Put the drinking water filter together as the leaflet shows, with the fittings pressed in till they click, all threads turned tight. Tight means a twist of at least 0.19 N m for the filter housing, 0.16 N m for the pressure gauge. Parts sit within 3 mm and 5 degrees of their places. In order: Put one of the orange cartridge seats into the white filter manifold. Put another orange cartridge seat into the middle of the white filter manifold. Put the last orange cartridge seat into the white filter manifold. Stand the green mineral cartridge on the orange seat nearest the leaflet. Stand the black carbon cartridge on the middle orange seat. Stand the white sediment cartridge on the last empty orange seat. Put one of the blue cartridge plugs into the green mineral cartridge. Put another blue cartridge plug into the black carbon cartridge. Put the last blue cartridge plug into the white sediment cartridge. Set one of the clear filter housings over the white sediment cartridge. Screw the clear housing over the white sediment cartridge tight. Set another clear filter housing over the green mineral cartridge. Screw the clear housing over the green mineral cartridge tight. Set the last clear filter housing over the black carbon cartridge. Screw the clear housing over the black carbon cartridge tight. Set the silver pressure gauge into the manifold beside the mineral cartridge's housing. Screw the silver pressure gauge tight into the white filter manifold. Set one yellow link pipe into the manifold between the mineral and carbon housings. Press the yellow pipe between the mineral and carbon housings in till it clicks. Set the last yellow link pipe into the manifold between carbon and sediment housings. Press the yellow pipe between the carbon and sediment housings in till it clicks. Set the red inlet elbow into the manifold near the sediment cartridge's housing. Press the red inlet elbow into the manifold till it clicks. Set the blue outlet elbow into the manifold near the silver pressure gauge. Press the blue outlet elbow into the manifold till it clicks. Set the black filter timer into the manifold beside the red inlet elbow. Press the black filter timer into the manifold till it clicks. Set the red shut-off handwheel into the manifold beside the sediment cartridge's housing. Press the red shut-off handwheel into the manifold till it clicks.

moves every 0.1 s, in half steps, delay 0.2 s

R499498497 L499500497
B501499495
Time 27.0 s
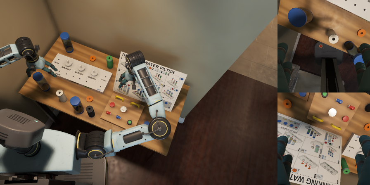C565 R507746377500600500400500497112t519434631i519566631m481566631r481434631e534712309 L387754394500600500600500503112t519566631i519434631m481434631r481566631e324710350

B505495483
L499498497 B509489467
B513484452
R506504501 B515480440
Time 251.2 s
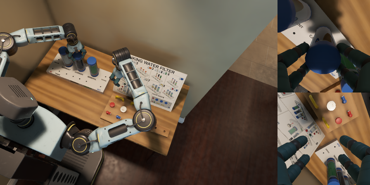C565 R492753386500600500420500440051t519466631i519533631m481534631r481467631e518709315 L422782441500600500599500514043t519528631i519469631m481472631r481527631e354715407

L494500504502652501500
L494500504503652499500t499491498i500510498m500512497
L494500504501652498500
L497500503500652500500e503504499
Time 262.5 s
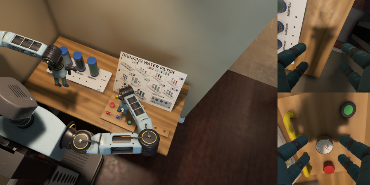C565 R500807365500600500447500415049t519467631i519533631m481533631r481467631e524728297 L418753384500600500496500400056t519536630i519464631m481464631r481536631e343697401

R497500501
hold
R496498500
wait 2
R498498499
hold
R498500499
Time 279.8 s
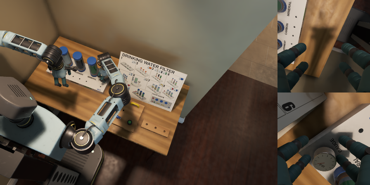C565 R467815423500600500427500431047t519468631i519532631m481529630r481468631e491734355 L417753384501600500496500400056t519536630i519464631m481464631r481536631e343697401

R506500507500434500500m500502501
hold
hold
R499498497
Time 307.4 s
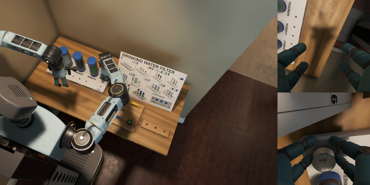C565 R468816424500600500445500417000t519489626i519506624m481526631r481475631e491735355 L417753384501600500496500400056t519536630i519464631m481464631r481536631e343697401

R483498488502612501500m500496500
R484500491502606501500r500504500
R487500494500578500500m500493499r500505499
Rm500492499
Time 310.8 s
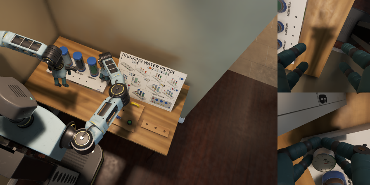C565 R468816423500600500433500426015t519482629i519513628m481527631r481474631e491735354 L417753384501600500496500400056t519536630i519464631m481464631r481536631e343697401

R482500490500608500500m500493500r500505500
R485498494500578500500m500492499
R493500497500544500500i500501500r500505499
R496500498500518500500m500491498r500506499
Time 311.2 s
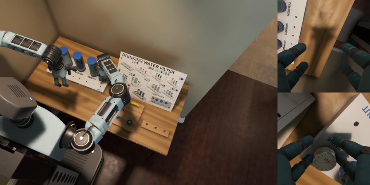C565 R465816422500600500403500474030t519476631i519523631m481528632r481474632e491733355 L417753384501600500496500400056t519536630i519464631m481464631r481536631e343697401

Rm500490498r500507498
hold
Rm500489497r500508498
Rt500491500i500509500m500498498r500498498
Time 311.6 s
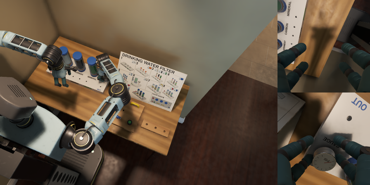C565 R465816422500600500402500482030t519476631i519523631m481527632r481474632e491733355 L417753384501600500496500400056t519536630i519464631m481464631r481536631e343697401

R500500500500498500500m500499498r500497498
R504500500500478500500t500493500m500500498r500496498
R510498502500442500500m500500499r500496500
R514498504500408500500m500500499
R517498507500388500500m500501499
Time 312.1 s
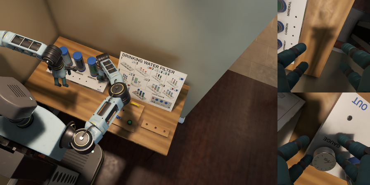C565 R465816422500600500403500476046t519468631i519531631m481529630r481471630e491734355 L417753384501600500496500400056t519536630i519464631m481464631r481536631e343697401

R513498510500380500500m500501500r500498501
R512498514500378500500m500502501
R509500510501396498500m500502501
R506500507501434498500m500502501
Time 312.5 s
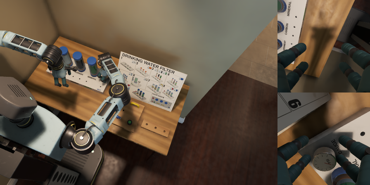C565 R468816424499600500440499420047t519468631i519532631m481530630r481468631e491735355 L418753384501600500496500400056t519536630i519464631m481464631r481536631e343697401

R502498501501468498500
hold
R499498497
hold
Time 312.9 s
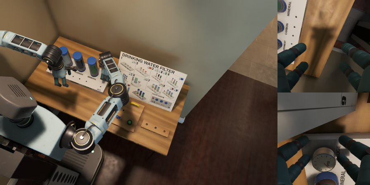C565 R468816425500600500465500406047t519468631i519532631m481532631r481467631e490736355 L417753384501600500496500400056t519536630i519464631m481464631r481536631e343697401

Rt500505500i500495500m500495500r500505500
hold
Rt500505500m500495500r500505500
Rt500505500i500495500m500495500r500505500
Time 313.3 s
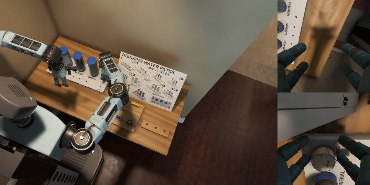C565 R468816425500600500466500406040t519472631i519528631m481529631r481471631e490736355 L417753384501600500496500400056t519536630i519464631m481464631r481536631e343697401

Rt500504499i500495499m500495499r500506499
R499498497500510500500t500513496i500480494m500479494r500521494
R498498495500526500500t500521492i500467486m500466485r500535485
R496498489500554500500t500519492i500470486m500465484r500536484
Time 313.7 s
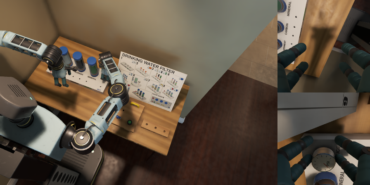C565 R468816425500600500464500407019t519482629i519517629m481526631r481474631e490736355 L417753384501600500496500400056t519536630i519464631m481464631r481536631e343697401

R490498487502582501500t500491503i500513504m500498500r500503500
R488498486502600501500i500521508m500498500
R487498486502608501500t500487505m500497500
R483500488499612502500m500495500r500505500
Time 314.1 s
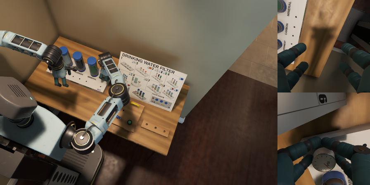C565 R467816423500600501428500431021t519480630i519517629m481527631r481474632e491735355 L418753384501600500496500400056t519536630i519464631m481464631r481536631e343697401

R482500490499608502500m500493499r500505499
R487500494500578500500r500505499e494494504
R493500497500544500500m500492499r500506499e494494504
Rm500491499
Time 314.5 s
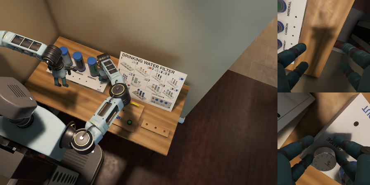C565 R465816422500600500403500474030t519477631i519523631m481528632r481474632e492734354 L417753384501600500496500400056t519536630i519464631m481464631r481536631e343697401

Rm500490498
Rm500489498r500507498
hold
Rt500491500i500509500m500498498r500498498
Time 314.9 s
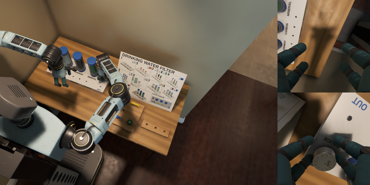C565 R465816422500600500402500482030t519477631i519523631m481527632r481474632e491734355 L417753384501600500496500400056t519536630i519464631m481464631r481536631e343697401

Rm500499498r500497498
R504500500500478500500m500500498r500496499
R508498501500442500500r500496500
R514498504500408500500m500500499
R515498506500386500500r500497501
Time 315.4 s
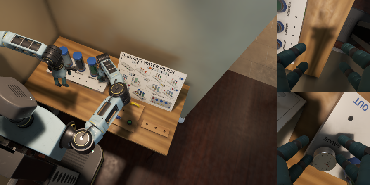C565 R466816422499600500406500465047t519468631i519531631m481529630r481470630e491734355 L417753384501600500496500400056t519536630i519464631m481464631r481536631e343697401

R515498511501380498500m500501500
R512498514501378498500m500502501
R509500510501398498500m500503501
R504500506500434500500
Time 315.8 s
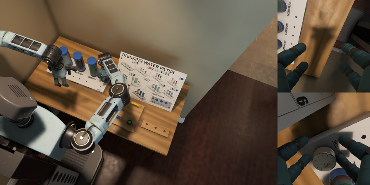C565 R468816424500600500447500415047t519468631i519532631m481530630r481468631e491735355 L418753384501600500496500400056t519536630i519464631m481464631r481536631e343697401

R502498501500468500500
hold
hold
hold
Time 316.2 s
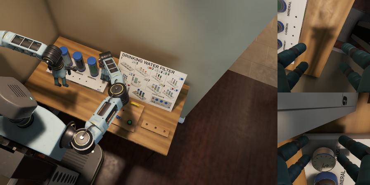C565 R468816425500600500466500406047t519468631i519532631m481532631r481468631e490736355 L417753384501600500496500400056t519536630i519464631m481464631r481536631e343697401

Rt500505500i500495500m500495500r500505500
hold
Rt500505500r500505500
Rt500505500i500496500m500495500r500505500
R499500497500510500500t500501500i500499500m500499500r500502500
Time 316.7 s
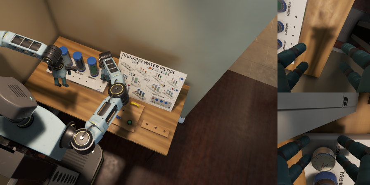C565 R468816425500600500466500406039t519472631i519528631m481528631r481471631e490736355 L417753384501600500496500400056t519536630i519464631m481464631r481536631e343697401

R498500495500526500500t500508498i500487497m500486497r500515497
R496500489500554500500t500517494i500473490m500471489r500529489
R493498486500582500500t500523490i500465483m500462482r500538482
R489498484500600500500t500495502i500507503m500497500r500503500
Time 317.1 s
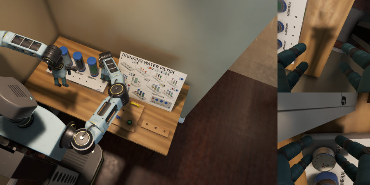C565 R468816424500600500455500411019t519481629i519516628m481526631r481474631e490736355 L417753384501600500496500400056t519536630i519464631m481464631r481536631e343697401

R487498486500608500500
R483498488500612500500r500503500
R482500490500606500500m500495500e494490504
R487500494500578500500m500494499r500505499
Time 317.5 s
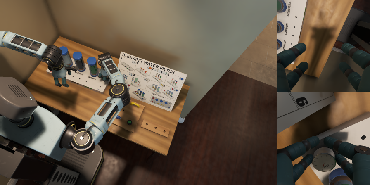C565 R467816423500600500418500443021t519479630i519517630m481527632r481473632e492735354 L417753384501600500496500400056t519536630i519464631m481464631r481536631e343697401

R493500497500544500500i500502500m500493499
Rm500492499r500506499
Rm500491499
Rr500507499
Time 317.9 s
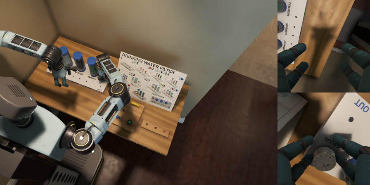C565 R465816422500600500402500481030t519477631i519523631m481527632r481474632e491733355 L417753384501600500496500400056t519536630i519464631m481464631r481536631e343697401

Rm500490498
Rt500491500i500509500m500499498r500498499
R501500498500498500500m500500498r500497499
R504500500500478500500t500493500i500507500m500501498r500496499
R510498502500440500500m500501499r500496499
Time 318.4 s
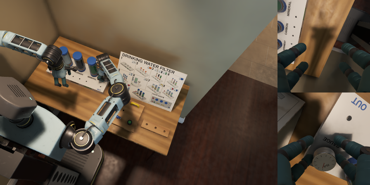C565 R465816422500600500402500482038t519472631i519527631m481528631r481473631e491733355 L417753384501600500496500400056t519536630i519464631m481464631r481536631e343697401

R513498506500408500500m500501500r500497500
R515498506501388498500m500501500
R513498510501380498500m500501500
R512498512500378500500m500502500
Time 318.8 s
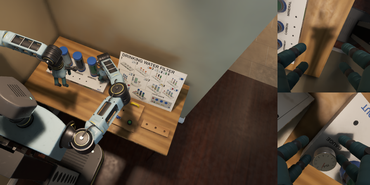C565 R466816423499600500413499451047t519468631i519531631m481530630r481469631e491734355 L417753384501600500496500400056t519536630i519464631m481464631r481536631e343697401

R509498510500398500500m500502501
R506500507500434500500
hold
hold
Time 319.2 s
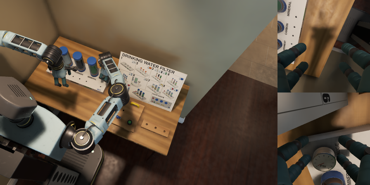C565 R468816425500600500461499408047t519468631i519531631m481532631r481468631e490736355 L417753384501600500496500400056t519536630i519464631m481464631r481536631e343697401

hold
R499498497
Rt500505500i500495500m500495500r500505500
hold
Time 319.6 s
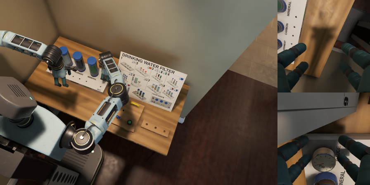C565 R468816425500600500466500406047t519468631i519531631m481532631r481469631e490736355 L417753384501600500496500400056t519536630i519464631m481464631r481536631e343697401

Rt500505500i500495500m500495500
Rt500505500i500495500m500494500r500505500
Rt500504499i500494499m500493499r500506499
R500498496500510500500t500513496i500480494m500479493r500521494
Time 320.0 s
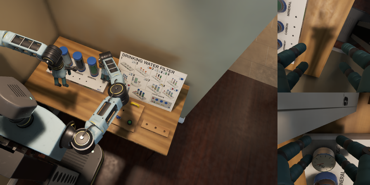C565 R468816425500600500466500406036t519474631i519526631m481527631r481472631e490736355 L417753384501600500496500400056t519536630i519464631m481464631r481536631e343697401

R498498495500524500500t500520492i500468486m500466485r500534486
R495498491500554500500i500473487r500533486
R492498488500582500500t500491503i500513504m500498500r500503500
R489498484502600501500t500486506m500497500
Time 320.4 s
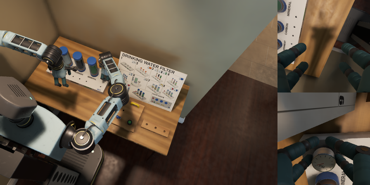C565 R468816424500600500455500411000t519491625i519502623m481525631r481474631e490736355 L417753384501600500496500400056t519536630i519464631m481464631r481536631e343697401

R487498486502610501500r500503500
R483498488500612500500r500505500
R482500490500606500500m500493499
R487500494500578500500r500506500
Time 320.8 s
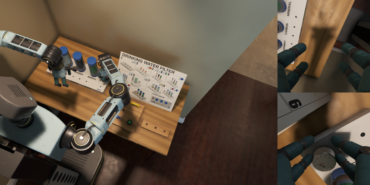C565 R466816422500600500414500450028t519477631i519522630m481528632r481474632e492735354 L417753384501600500496500400056t519536630i519464631m481464631r481536631e343697401

Rm500492499r500506499
Rm500491499
Rm500490498r500507498
hold
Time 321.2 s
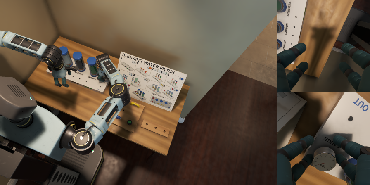C565 R465816422500600500402500482030t519477631i519523631m481528632r481474632e491734355 L417753384501600500496500400056t519536630i519464631m481464631r481536631e343697401

Rm500489498r500507498
Rt500491500i500509501m500498498r500498499
R501500498500498500500m500499498r500497499
R504500500500478500500r500496499
R508498501500442500500i500504500m500500499r500496499
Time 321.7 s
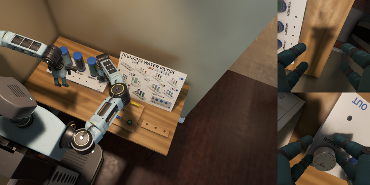C565 R465816422500600500402500481044t519469631i519529631m481528631r481472631e491734355 L417753384501600500496500400056t519536630i519464631m481464631r481536631e343697401

R514498504500408500500m500500499r500496500
R515498506500388500500m500500499
R516498509500380500500m500501500
R512498512500378500500
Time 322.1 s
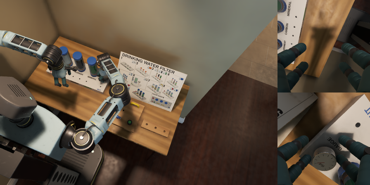C565 R467816423500600500417500444048t519468631i519532631m481529630r481469631e491735354 L417753384501600500496500400056t519536630i519464631m481464631r481536631e343697401

R508498512501398498500m500502501
R504498506501434498500m500502501
hold
R501500498m500501500
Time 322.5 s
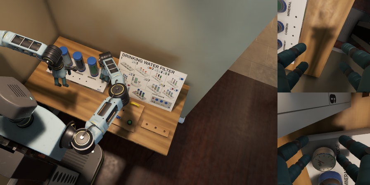C565 R468816425500600500463500407048t519468631i519532631m481531631r481468631e490736355 L417753384501600500496500400056t519536630i519464631m481464631r481536631e343697401

hold
hold
R498498499500500500500t500505500i500494500m500495500r500505500
hold
Rt500505500
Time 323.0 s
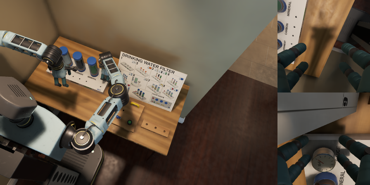C565 R469816425500600500466500406046t519469631i519531631m481531631r481469631e490736355 L417753384501600500496500400056t519536630i519464631m481464631r481536631e343697401

R499498497t500505500i500495500m500495500r500505500
R500498496500510500500t500503499i500495498m500495499r500504499
R499498493500526500500t500512496i500481493m500481494r500519494
R496498489500554500500t500520492i500469486m500468487r500532487e503494499
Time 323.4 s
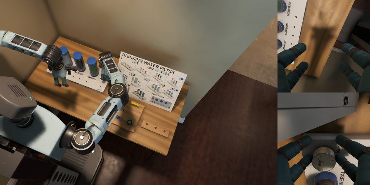C565 R468816425500600500465500406033t519475631i519525631m481527631r481473631e490736355 L417753384501600500496500400056t519536630i519464631m481464631r481536631e343697401

R493498486500580500500t500519492i500471486m500466485r500534485e502488501
R489498484500600500500t500492504i500513505m500498501r500502501
R487498486500608500500t500486506m500497501r500502501
R483498488502612501500i500520508r500503501
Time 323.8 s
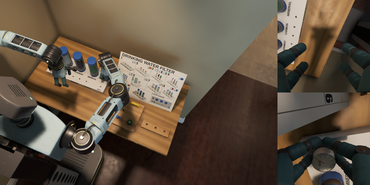C565 R468816424500600500439500421000t519491625i519502622m481526631r481475630e491735355 L417753384501600500496500400056t519536630i519464631m481464631r481536631e343697401

R484500491502608501500m500495500
R487500494500578500500m500494499r500505499
R493500495500544500500m500493499r500506499
Rm500492499
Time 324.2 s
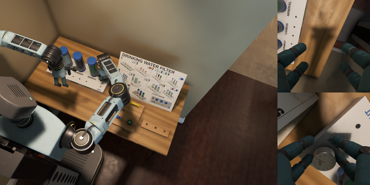C565 R465816422500600501405500470029t519477631i519522631m481528632r481474632e491734355 L417753384501600500496500400056t519536630i519464631m481464631r481536631e343697401

Rm500491498r500506499
Rr500507499
Rm500490498
Rt500491500i500509500m500499498r500498499
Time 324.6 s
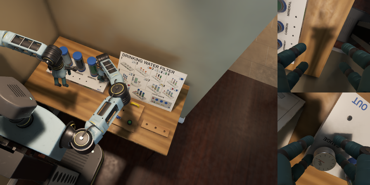C565 R465816422500600500402500482030t519477631i519523631m481527632r481474632e491733355 L417753384501600500496500400056t519536630i519464631m481464631r481536631e343697401

Rm500500498r500497499
R504500500500478500500m500501498r500496499
R510498502500442500500r500496499
R513498506500408500500m500501499
R514498508500388500500r500498500
